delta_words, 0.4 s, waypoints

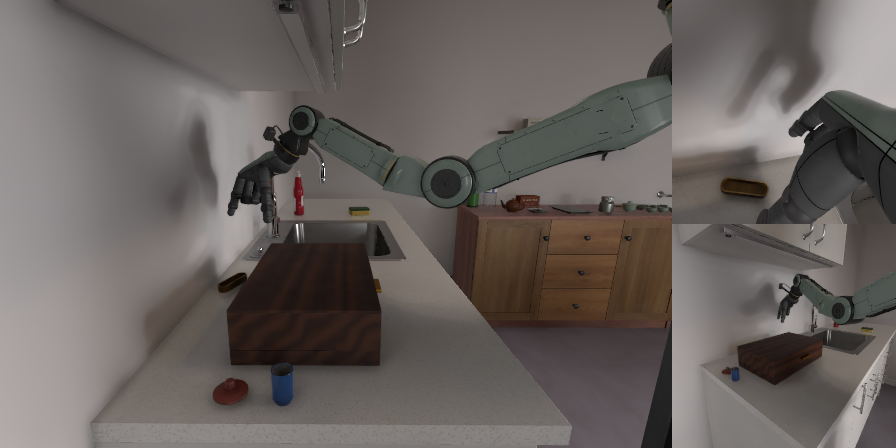R -216 172 838, -18 95 -25, -80 0 60, 83, tips 19 -13 147, 19 125 148, 8 52 89, -14 48 80. Base. Camera 354, 0 23 97, 100 0 0

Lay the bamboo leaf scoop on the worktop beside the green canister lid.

R down 36 tipaway 0 close 1t500500500i500500500m500500500r500500499
